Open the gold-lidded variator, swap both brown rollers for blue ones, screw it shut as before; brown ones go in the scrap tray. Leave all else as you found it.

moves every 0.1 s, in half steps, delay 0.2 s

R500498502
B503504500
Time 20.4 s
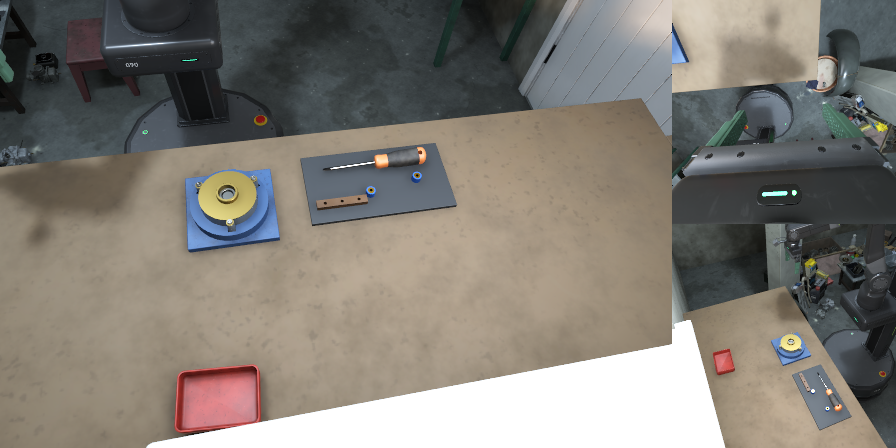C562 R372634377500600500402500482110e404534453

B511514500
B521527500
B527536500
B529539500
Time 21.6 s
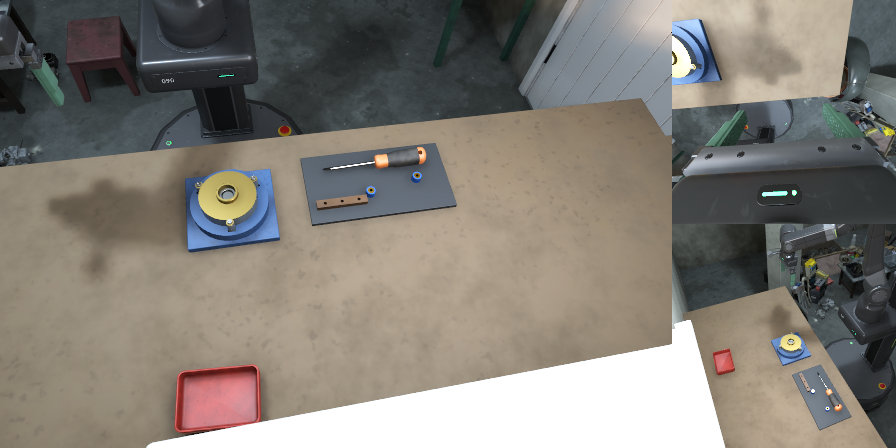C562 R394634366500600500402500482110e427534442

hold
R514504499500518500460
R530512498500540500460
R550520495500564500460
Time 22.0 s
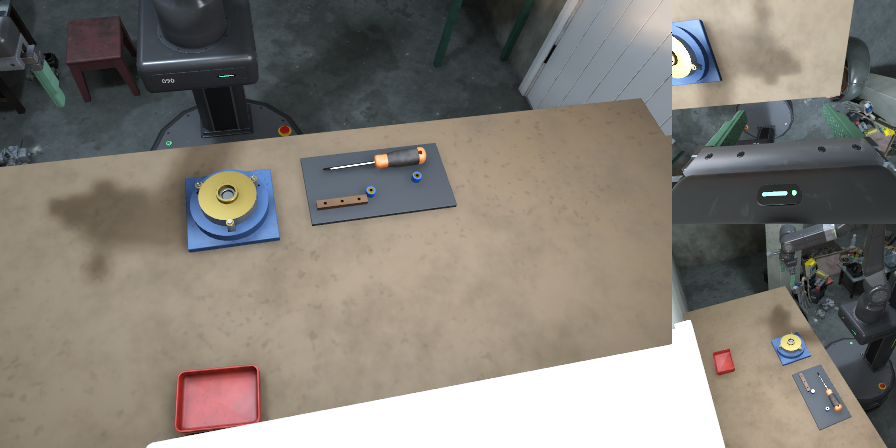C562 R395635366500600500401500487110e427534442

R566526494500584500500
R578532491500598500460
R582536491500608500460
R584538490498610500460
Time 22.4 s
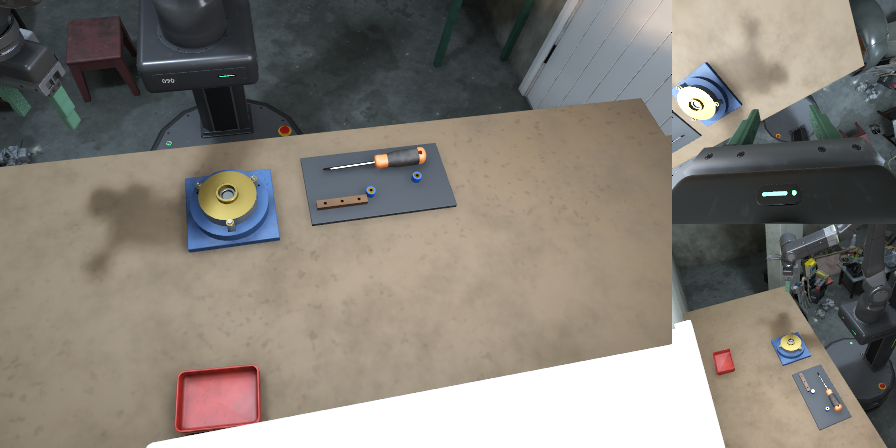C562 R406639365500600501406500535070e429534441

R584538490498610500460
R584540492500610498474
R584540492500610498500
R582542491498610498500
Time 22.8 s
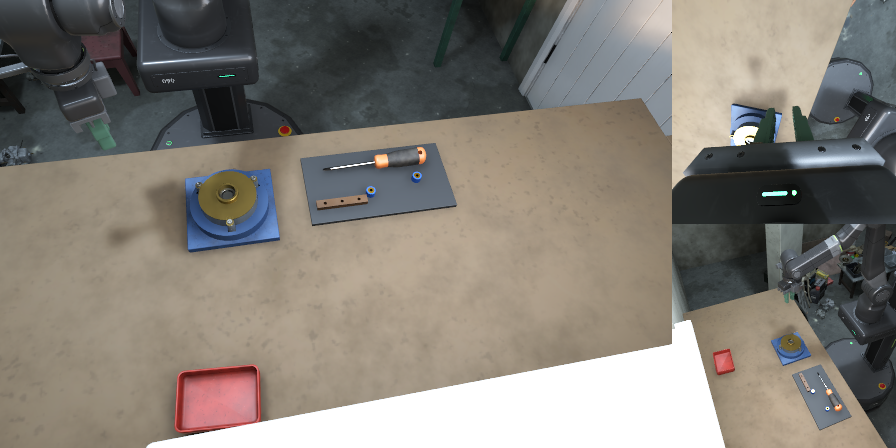C562 R426649362499600501471499596017e436536436

R580544491498610500500
R576546492500606500500
R568544492500598498500
R550538493498580498500
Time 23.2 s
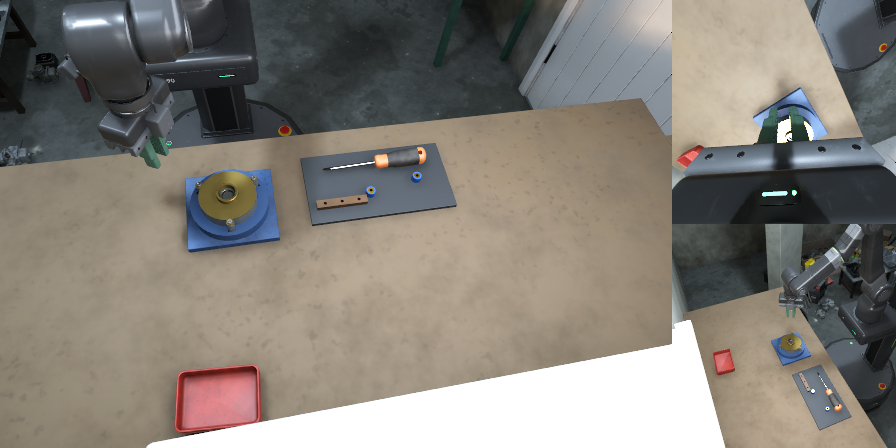C562 R442657360499600500540500591017e441538431

R533530499498560498500
R518522500500540498500
R508514500500524500500
R502506502
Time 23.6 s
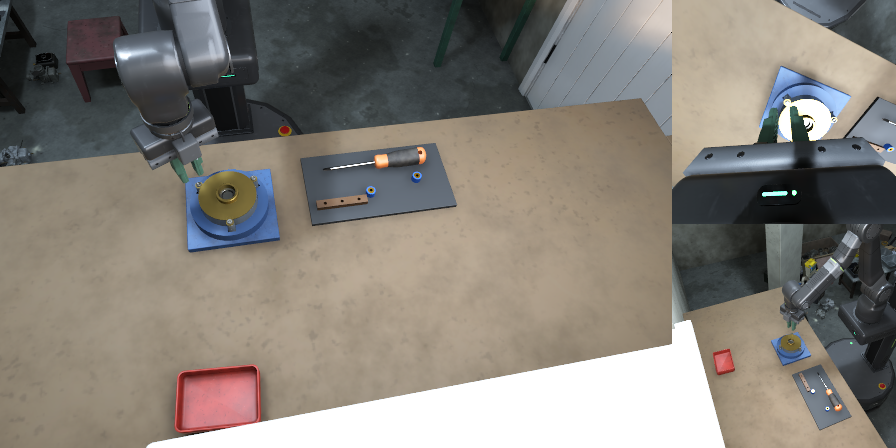C562 R452666359500600500583500555017e448542424

hold
hold
hold
hold
hold
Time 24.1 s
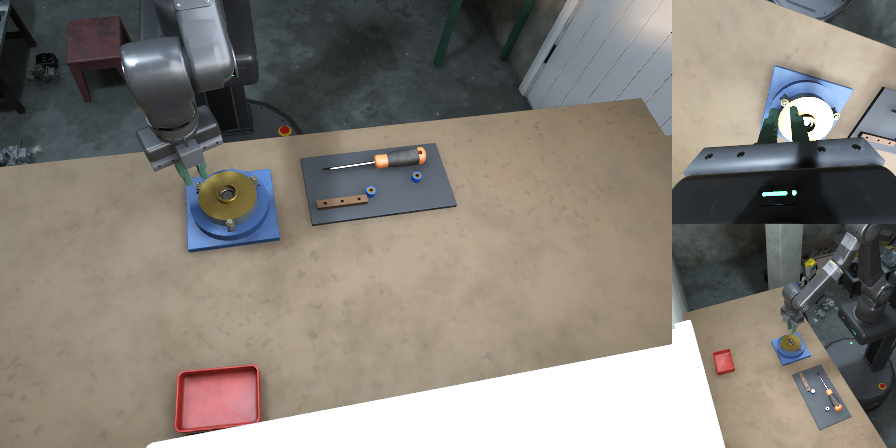C562 R452667359500600500586500552017e448542424

R497498503
hold
R498498502
R500498502500502500500
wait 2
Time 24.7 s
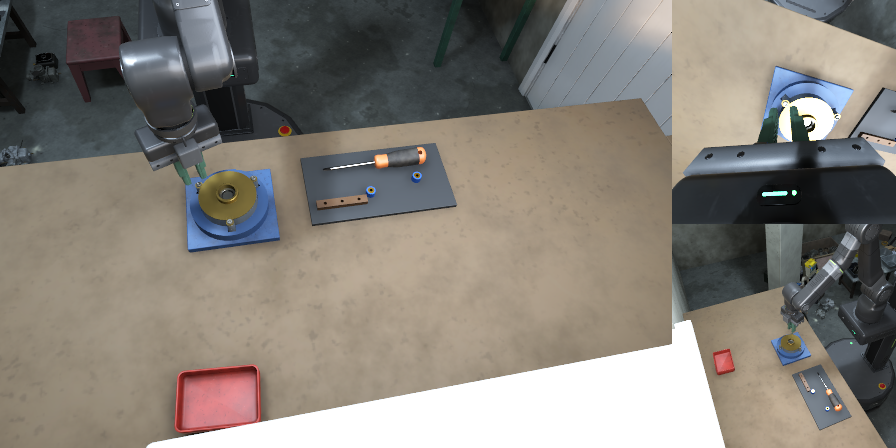C562 R452667359500600500586500551017e448542424

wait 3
R499510504
R500520508
R501526506
R501524504
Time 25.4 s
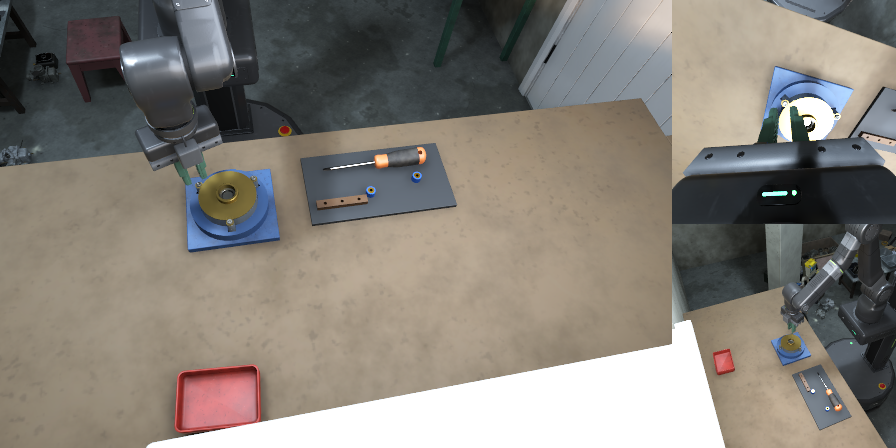C562 R452668359500600500586500551017e448542423

R498520502
R498512502498498498484
R498506502
R500500502500500500500
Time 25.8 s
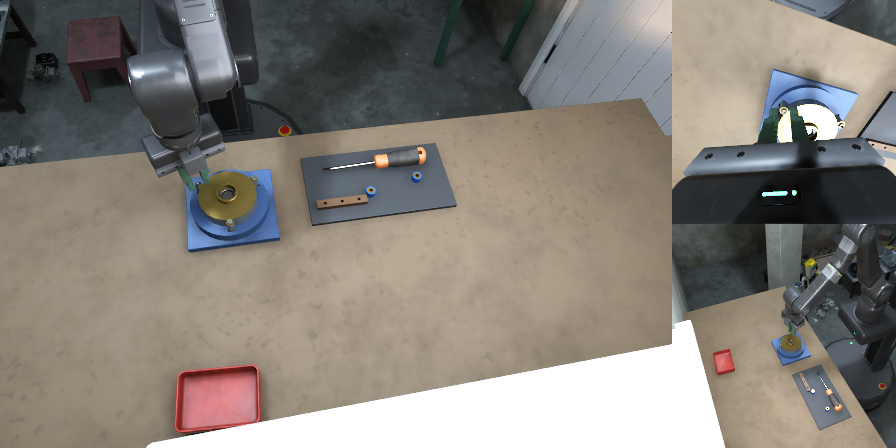C562 R452673360500600500586500551017e450544420

hold
hold
hold
hold
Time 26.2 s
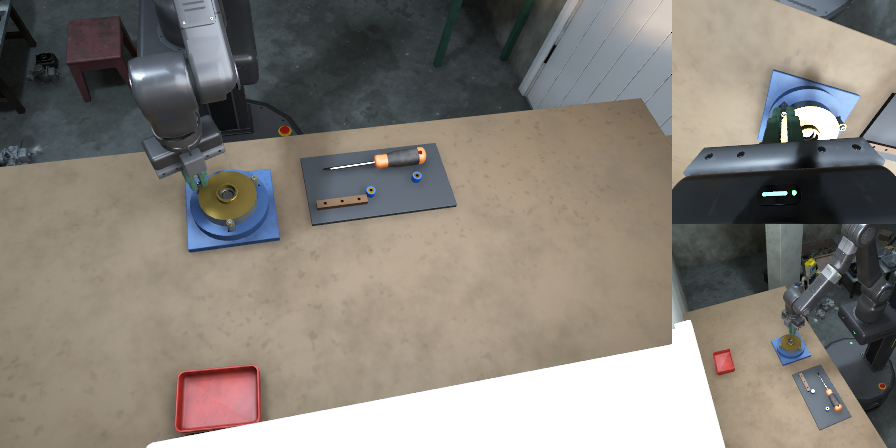C562 R452674360500600500586500552008e450544420

hold
R500498500500450500500
R500498502500400500500
R500498502500382500500
R500498502500380500500
R500498502500380500500
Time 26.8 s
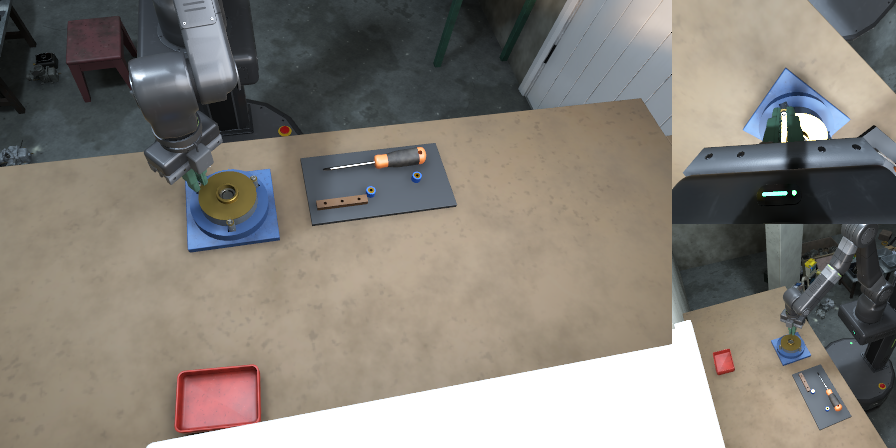C562 R452674360499600500553500585008e450544420

R500500502500380500500
R500498502500378500500
R500498502502378500500
R498498502502380500500
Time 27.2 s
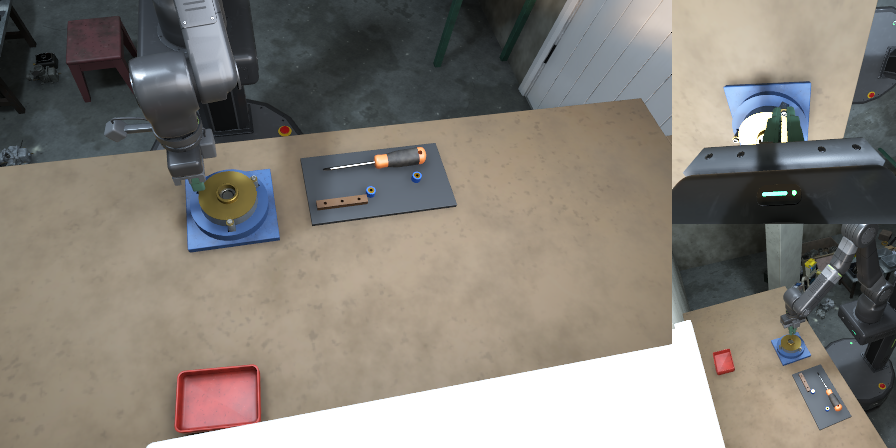C562 R452674360499600500467500594008e450544420

R498498502500380500500
R498498502500380500500
R498498502500380500500
R498498502500378500500
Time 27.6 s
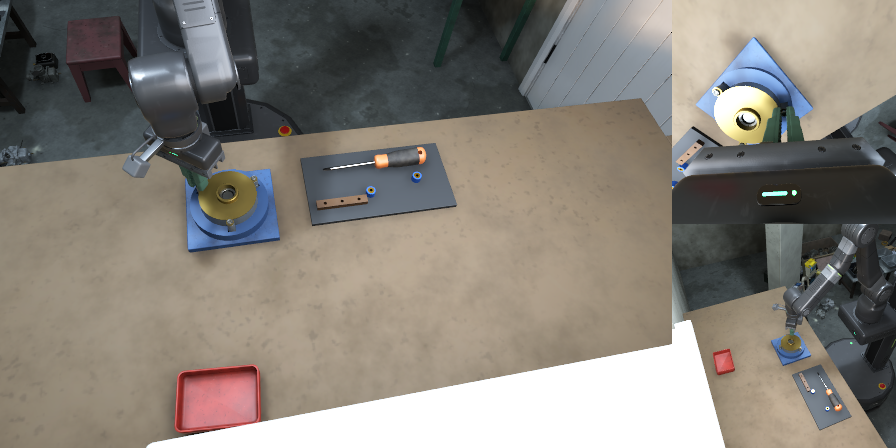C562 R452674360500600500402500522008e450544420

R498498502500378500500
R498498502500380502500
R498498502500380502500
R498498502500380500500
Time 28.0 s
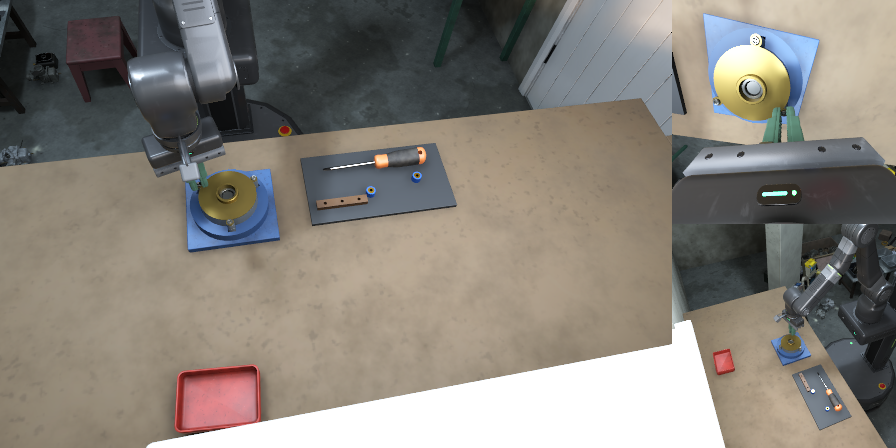C562 R452674360500600500416500446008e450544420

R498498502500378500500
R498498500500378500500
R498498500500380500500
R498498502500380500500
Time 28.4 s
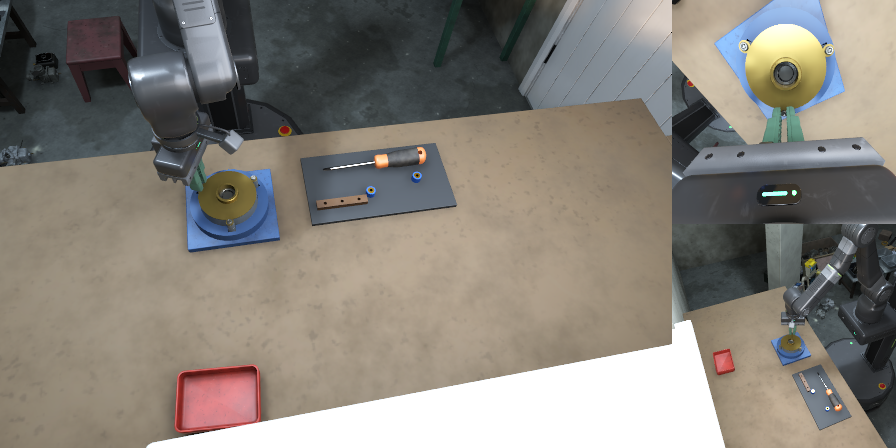C562 R452674360500600500490500401008e450544420

R498498502498380500500
R498498502498380500500
R498498502500378500500
R498498502500378500500
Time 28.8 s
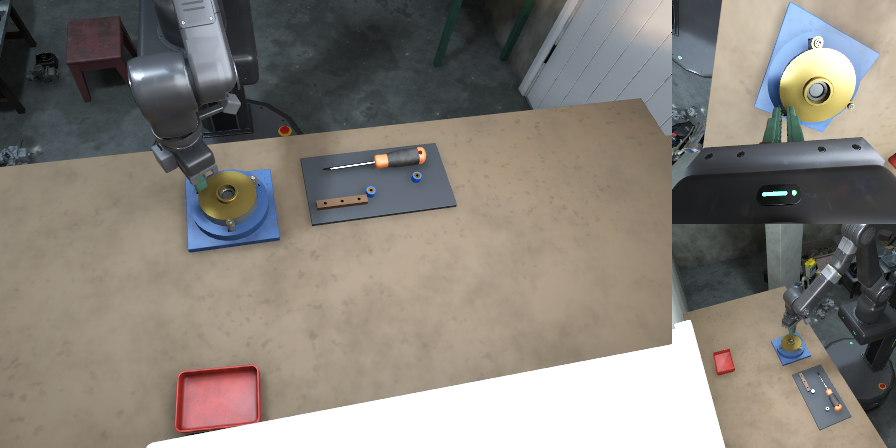C562 R452674360500600500578500438008e450544420

R498498500500388500510
R500498500500430500508
R500498500500474500500
hold
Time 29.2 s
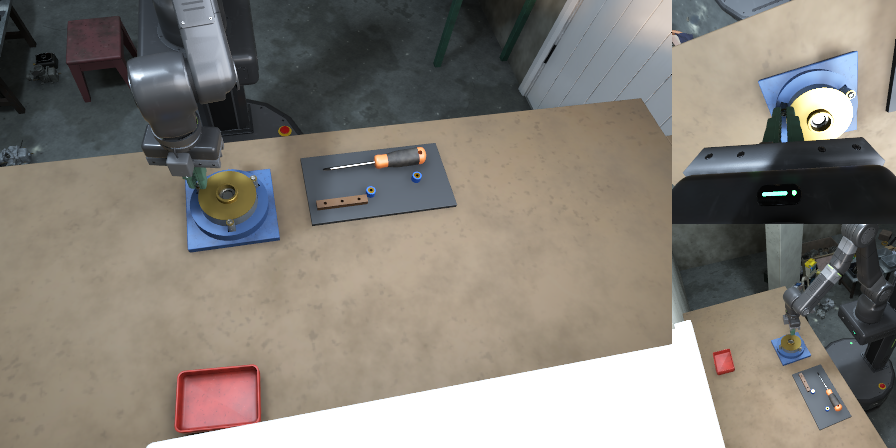C562 R452674360500600500600500505008e450544420

hold
hold
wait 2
R498500502498550500500
R498500502498600500500
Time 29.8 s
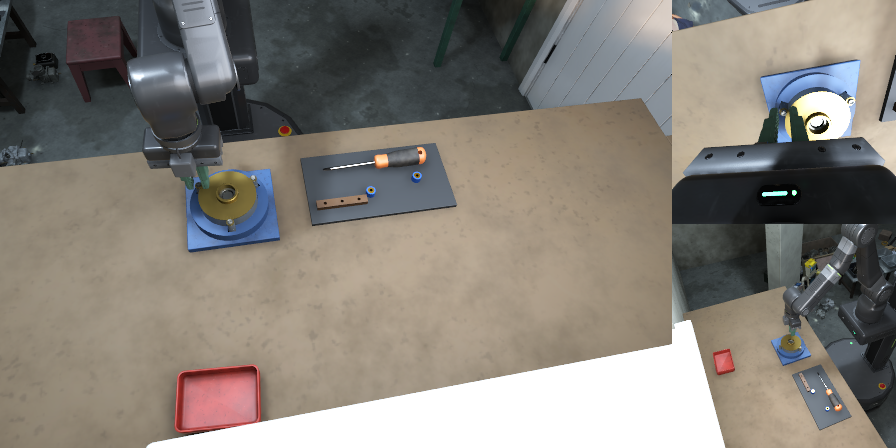C562 R452673360500600500600500510016e450544420

R500498502500618500500
R500498502500620500500
R498498502500622500500
R498498502500622500500
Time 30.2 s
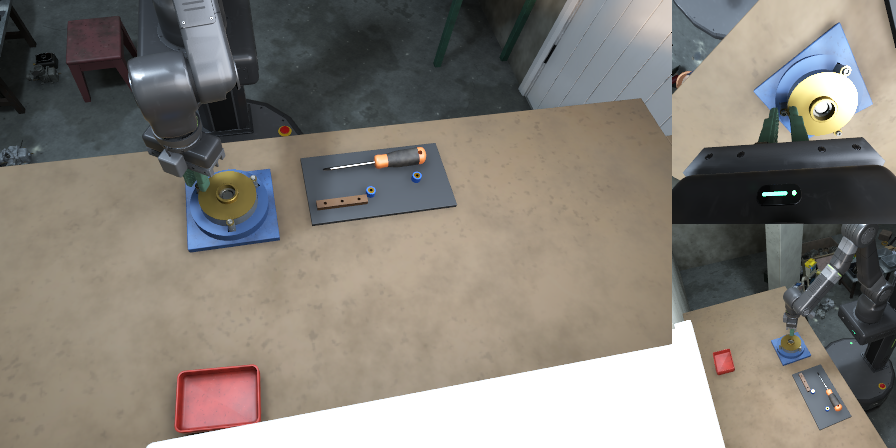C562 R452674360500600500589500454016e450544420

R500498502500620500500
R500500502500620500500
R498500502500620500500
R498498502500620500500
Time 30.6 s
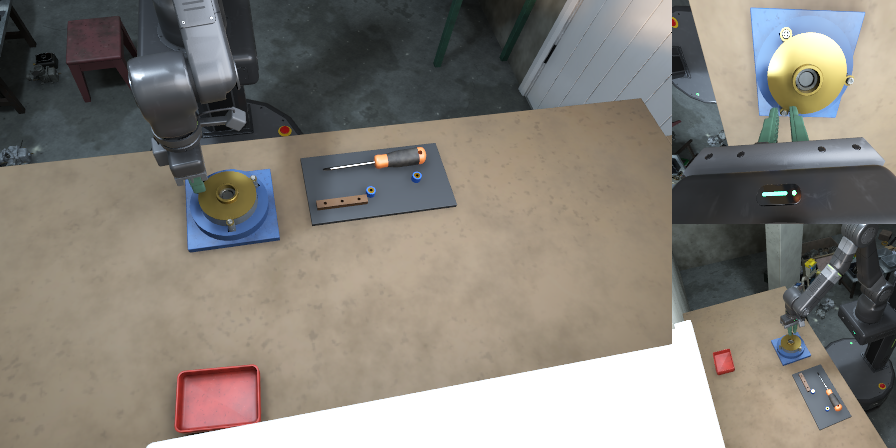C562 R452673360500600500508500400016e450544420

R498498502500622500500
R500498502498622500500
R500500502498620500500
R500500502500620500500
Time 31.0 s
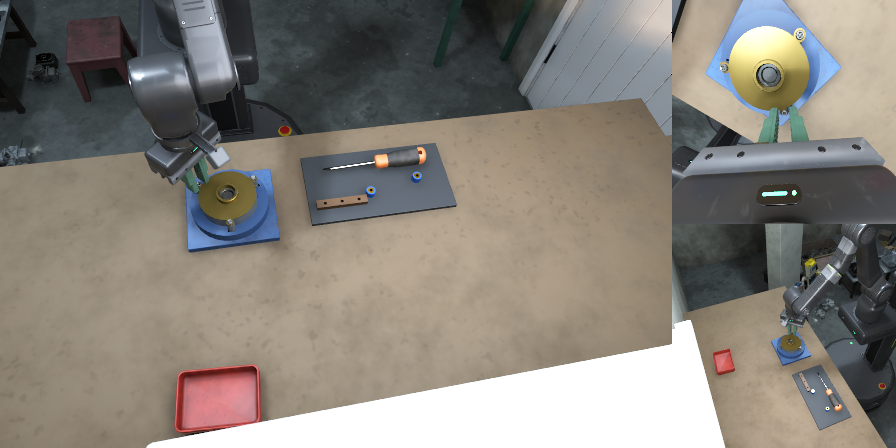C562 R452673360500600500435500424016e450544420

R498498500500620498500
R498498500500620498500
R498498502500622500500
R500500502500622500500
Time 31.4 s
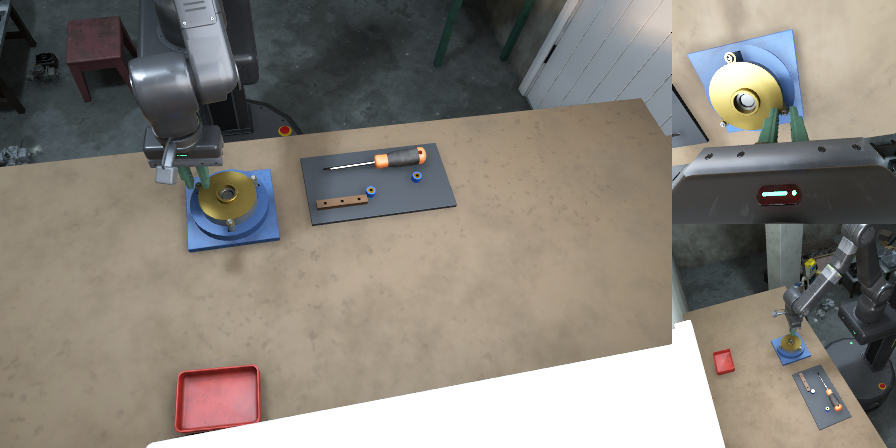C562 R452674360500600500400500504016e450544420

R500498502500620500500
R500498502500620500500
R498498502498620500500
R498500502498620500500
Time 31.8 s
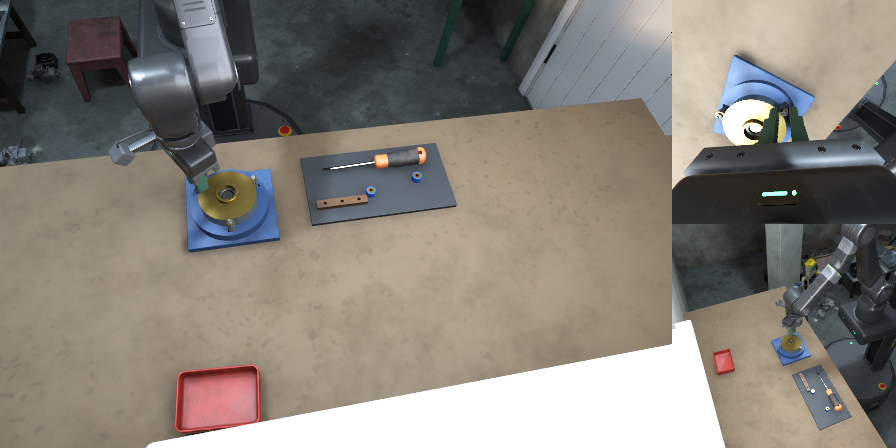C562 R452673360500600500450500587016e450544420

R500498502500622498500
R500498502500622498500
R498498502500620500500
R498500502500612500485
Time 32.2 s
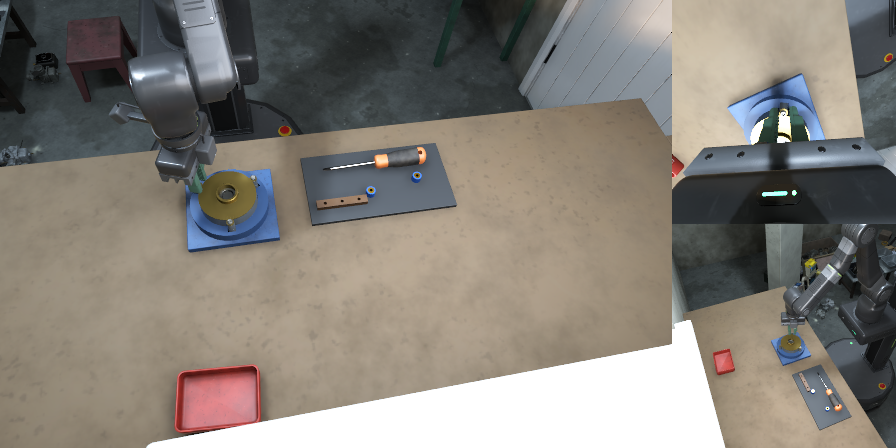C562 R452674360500600500526500597016e450544420

R500500500500570500500
R500498502500526500500
R500498502
R500498502498492500500
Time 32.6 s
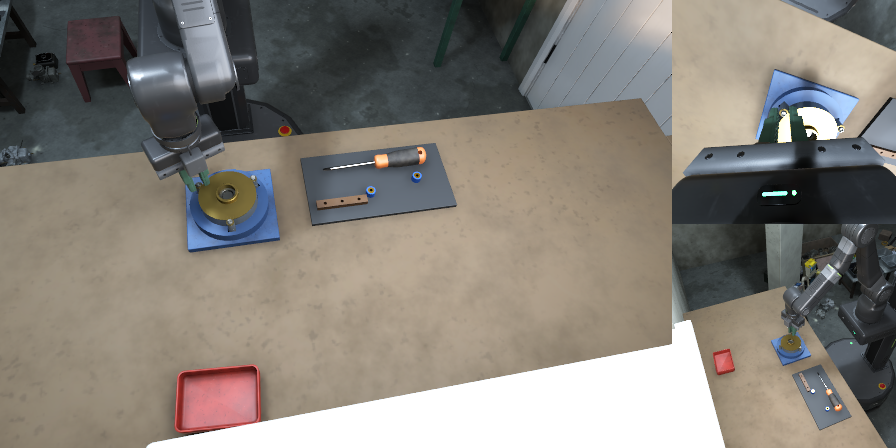C562 R452674360500600500585500553009e450544420

R500498502498450500500
R500498502500404500500
R500498502500384500500
R498498500500380500500
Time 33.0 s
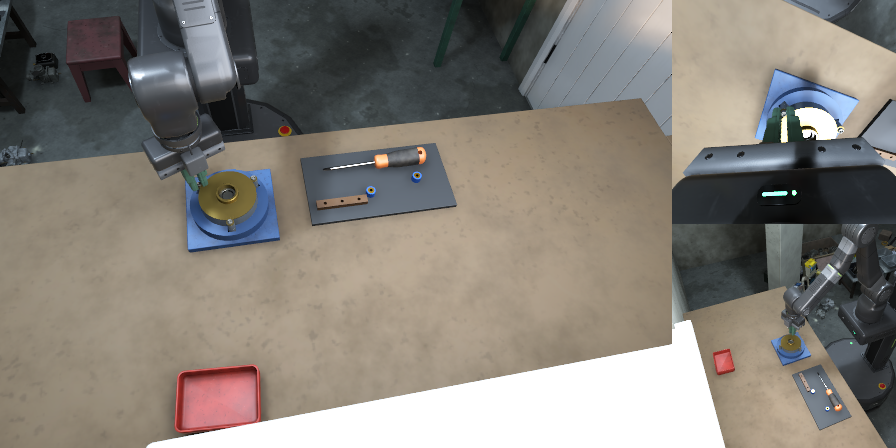C562 R452674360500600500570500571008e450544420

R500498500500380500500
R500498502500380500500
R500498502500378500500
R500498502500378500500
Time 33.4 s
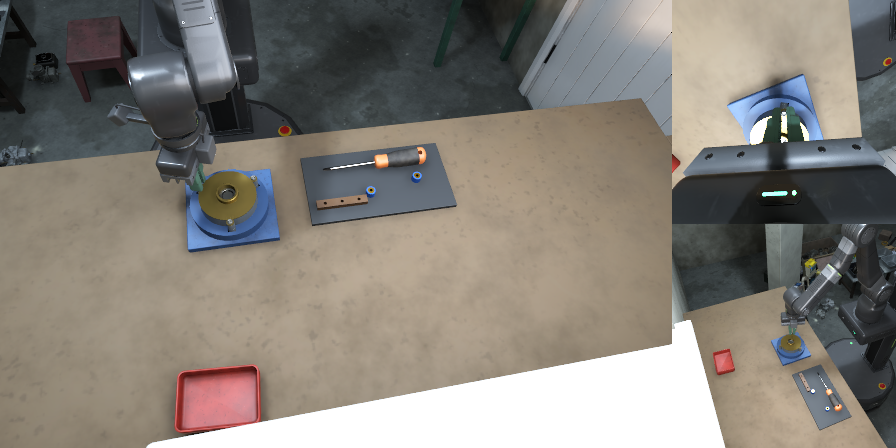C562 R452674360500600500500500600008e450544420

R498498502500380500500
R498498502500380500500
R498498502500380502500
R498498502500380502500
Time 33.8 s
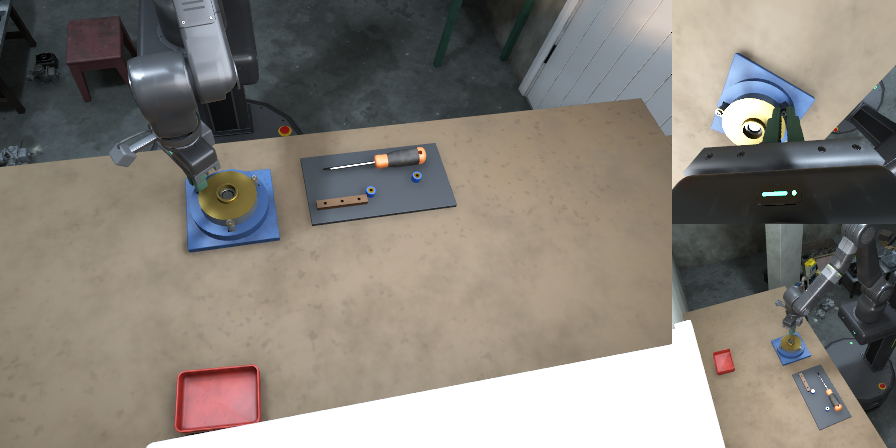C562 R452674360500600500422500562008e450544420

R498498502500378500500
R498498502500378500500
R498498502500380500500
R498498502500380500500
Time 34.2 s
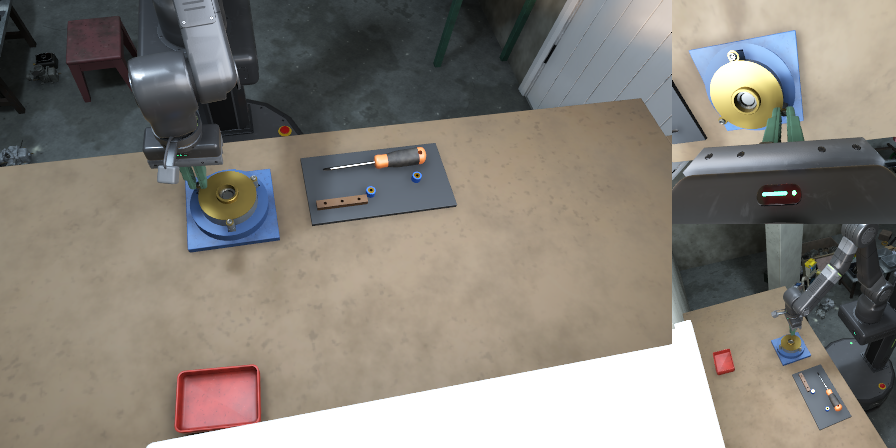C562 R452673360500600500403500477008e450544420

R498498502500380502500
R498498502500378502500
R498498500500378500500
R498498500500380500500
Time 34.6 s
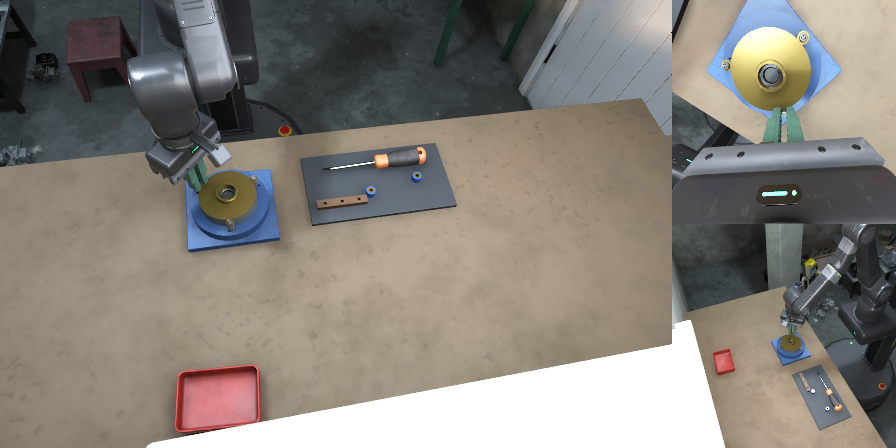C562 R452673360500600500457500410008e450544420

R498498502500380500500
R498498502500380500500
R498498502500380500500
R498498502500378500500
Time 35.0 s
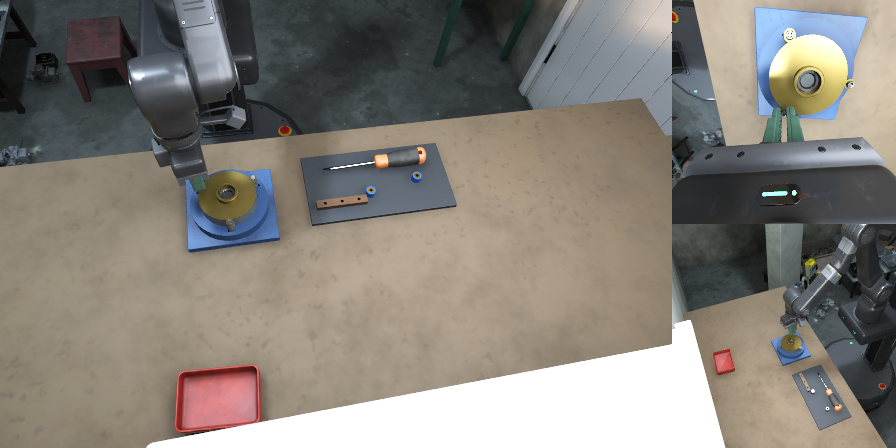C562 R452673360500600500544500410008e450544420

R498498500500378500500
R498498500500388500510
R498498500498430500508
R500498502498474500500
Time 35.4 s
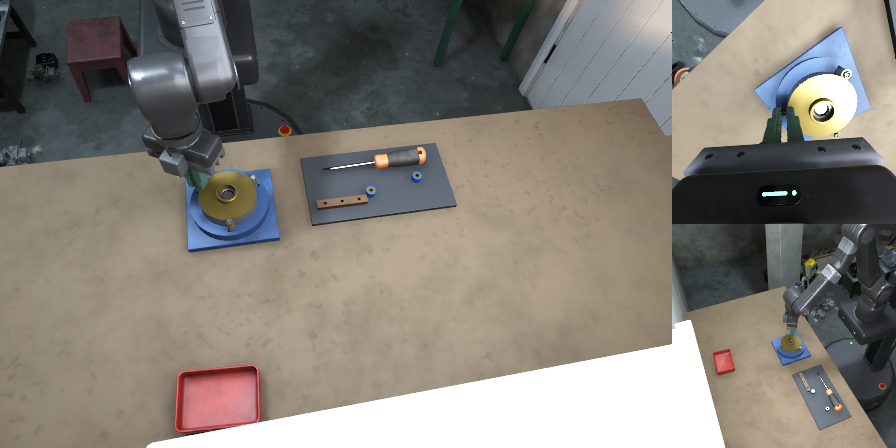C562 R452673360500600500599500489008e450544420

hold
hold
hold
hold
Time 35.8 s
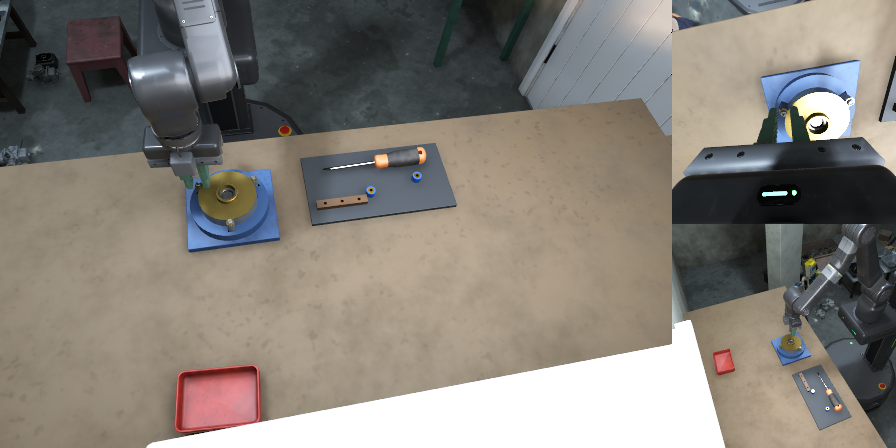C562 R452673360500600500599500510018e450544420

hold
R498500502500550500500
R498500502500600500500
R498498502500618500500
R500498500500620500500
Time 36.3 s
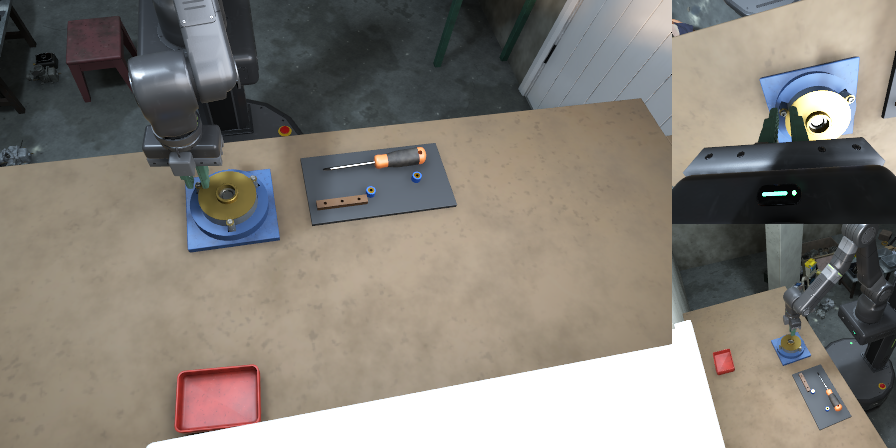C562 R452673360500600500600500496016e450544420

R500498500500622500500
R498500502500622500500
R498500502498620500500
R500498502498620500500
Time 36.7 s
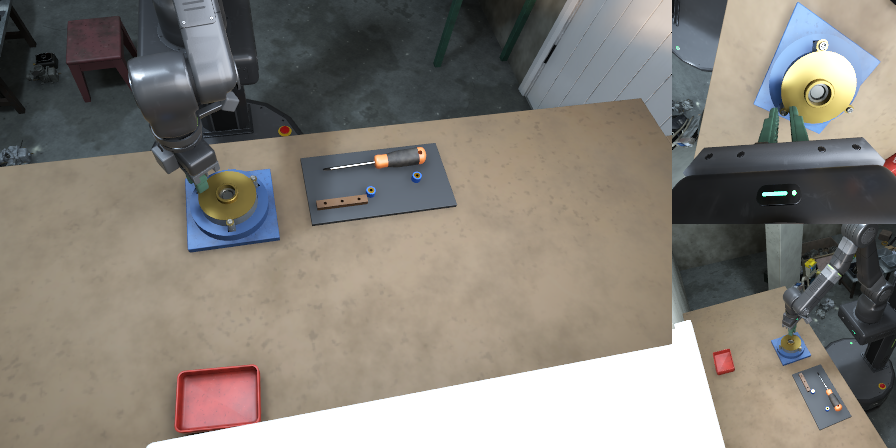C562 R452673360500600500559500420016e450544420

R500498502500620498500
R498498502500620498500
R498498502500622500500
R500498502500622500500
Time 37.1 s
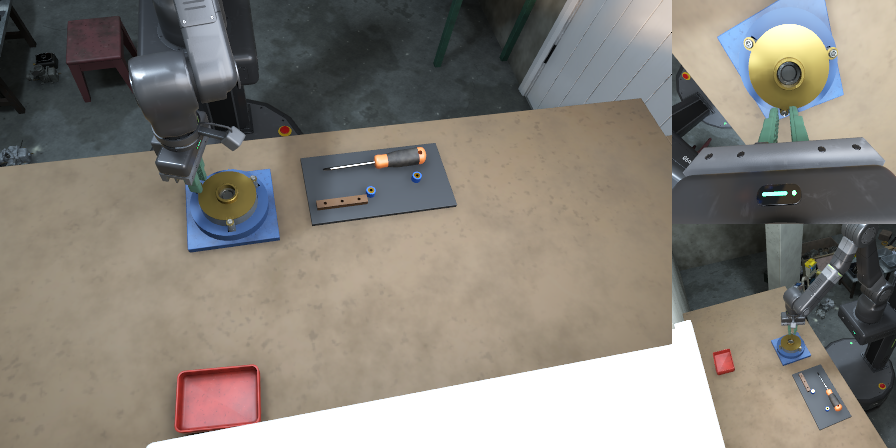C562 R452673360500600500474500403016e450544420

R500500500500620500500
R500500500500620500500
R498498502500620500500
R498498502500620498500
